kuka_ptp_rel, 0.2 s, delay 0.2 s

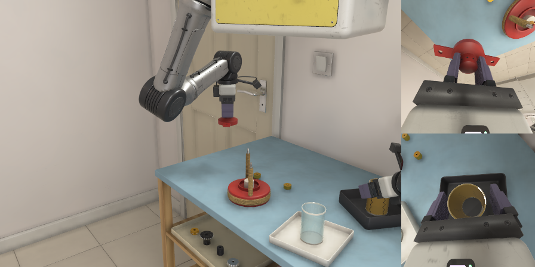R joints 14 36 -76 84 70 2 139, 339 -99 71, 44 71 -55, 85 -52 0, 81. L joints -19 19 17 120 24 -105 124, 276 401 223, 0 0 -100, -78 -62 0, 32. Torso joints 666. Base. Camera -713 -417 598, 68 65 -33, 69 -73 -3

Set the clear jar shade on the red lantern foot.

R: PTP_REL {A1 -4.00, A2 1.36, A3 5.89, A4 3.48, A5 -0.81, A6 -3.52, A7 -2.09}
R: GRIP(88.2)
L: PTP_REL {A1 -0.10, A2 -0.05, A3 -0.02, A4 0.04, A5 -0.03, A6 0.04, A7 0.01}
L: GRIP(24.3)
